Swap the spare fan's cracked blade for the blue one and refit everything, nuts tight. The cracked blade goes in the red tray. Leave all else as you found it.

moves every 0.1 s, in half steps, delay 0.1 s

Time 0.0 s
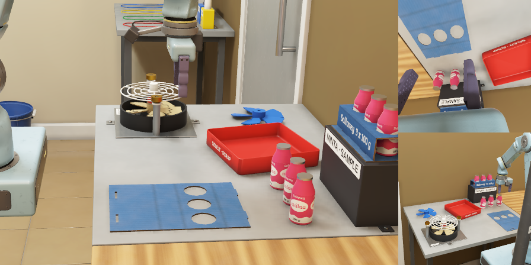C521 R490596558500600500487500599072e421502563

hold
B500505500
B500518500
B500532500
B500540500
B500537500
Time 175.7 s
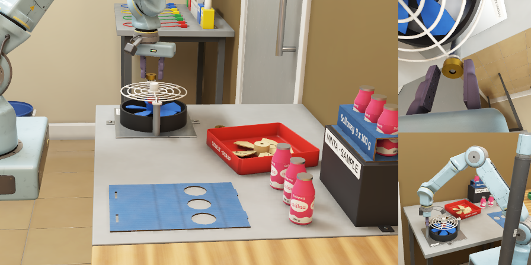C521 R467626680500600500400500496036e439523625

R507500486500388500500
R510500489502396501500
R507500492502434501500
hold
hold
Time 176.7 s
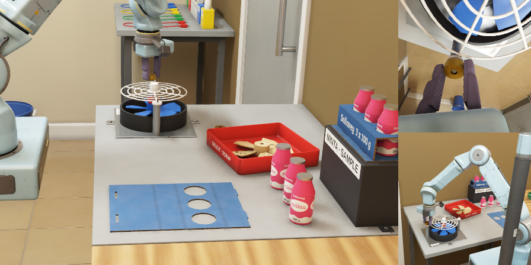C521 R469626678500600501428501430026e445524619

hold
hold
R496500499498506499500
R497500503497544501500
R495502509499588502500
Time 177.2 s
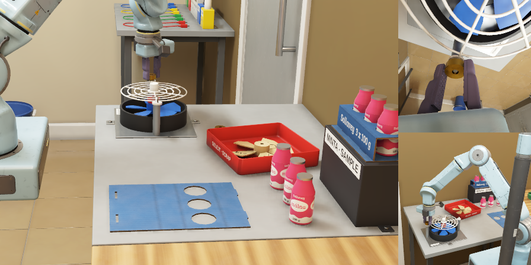C521 R469626678500600500425501434025e445524619

R496502511499610502500
R497502514497616501500
R502502513497614501500
R503502514500612500500
R508502513500616500500
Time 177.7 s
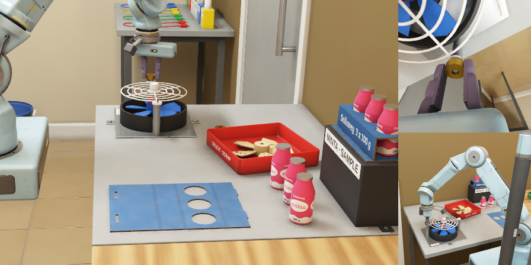C521 R468626682500600500409500542025e436523629

R510502512500614500500
R514502509500612500500
R514502507500614500500
R516502504500614500500
R516502502499614502500
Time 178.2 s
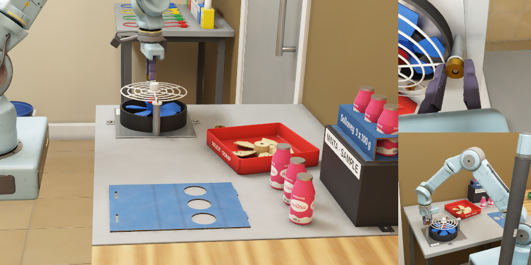C521 R471626684500600500494500600025e429523636

R518504498499614502500
R517504495498612499500
R515504493498614499500
R514504490498614499500
R511504487498616499500
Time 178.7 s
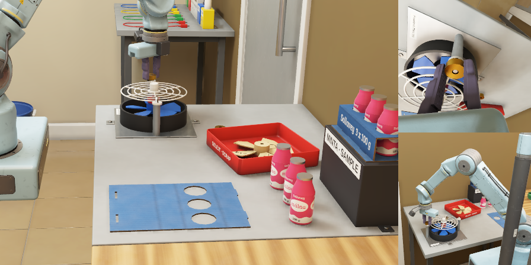C521 R474626682500600500585500552025e422525643

R509504486498610499500
R507504488498598499500
R504504489498578499500
R503504492497558501500
R503504492498542499500
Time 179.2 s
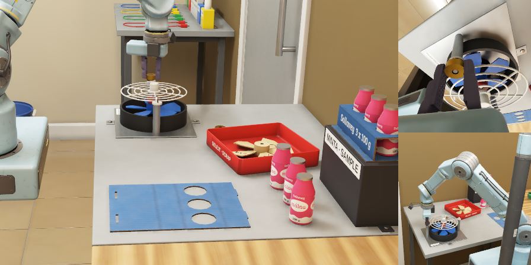C521 R474626680500600500597500475025e416527649

R502504494500524500500
R503504497
hold
hold
R500500500500500500500
hold
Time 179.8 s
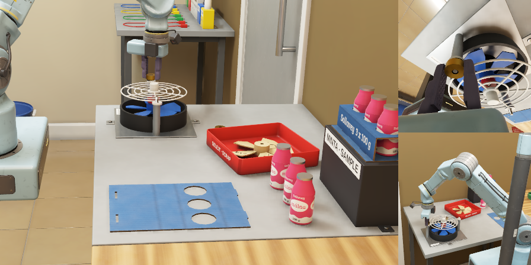C521 R474626680500600500594500466025e415527649

hold
hold
R500500500500500500511
hold
hold
R500500500
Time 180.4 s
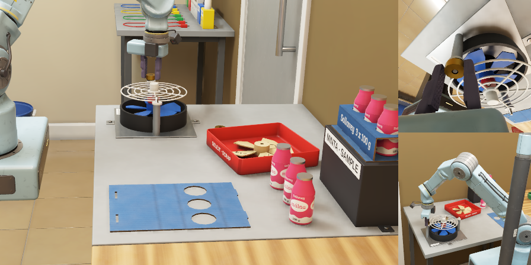C521 R474626680500600500594500466036e415527649

R503496499
R507480498
R518468492500484500500
R541468475500446500500
R562476459500412500500
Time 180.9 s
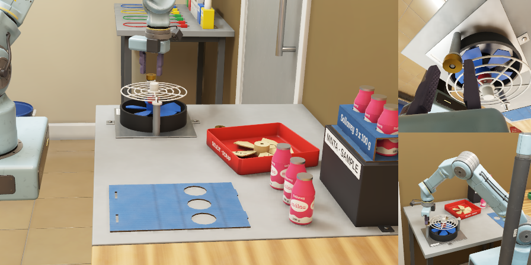C521 R477622678500600500597500476036e418525645

R571486451500400500500
R566494452500398500500
R565500451500400500500
R564502447500398500500
R561504448500400500500
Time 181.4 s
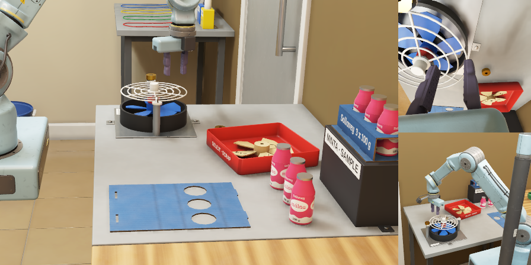C521 R495619665500600500577500564036e436524632

R558508446500400500500
R554520445502400501500
R550532444502398501500
R545550446501394498500
R534570453501392498500
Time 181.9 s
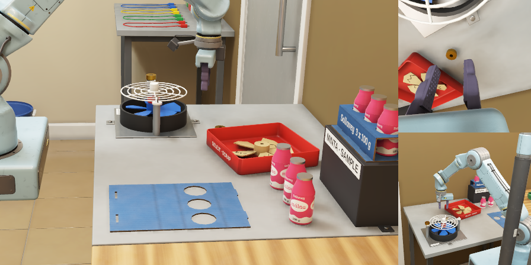C521 R510625650500600500491500600036e452529617

R519574466500406500500
R507568479500424500500
R499546491501450498500
R497518497501478498500
hold
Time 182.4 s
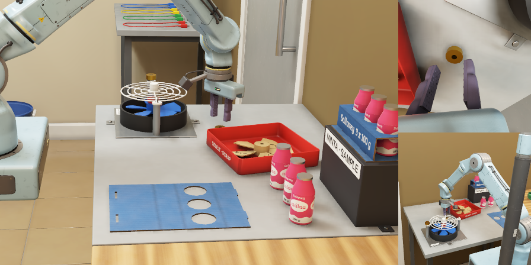C521 R513641643500600500430500571036e461536612

hold
hold
R501514498500486500500
R499528497500474500500
R499532497500480500500
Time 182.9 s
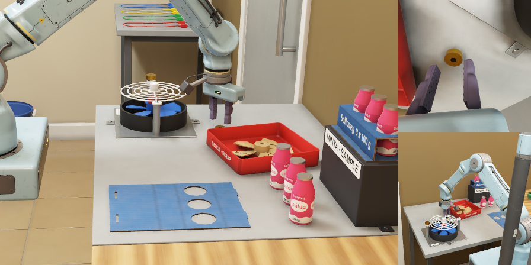C521 R513644642500600500423500563036e462538611

R500526500
R503520499
R504514495
R503506497
hold
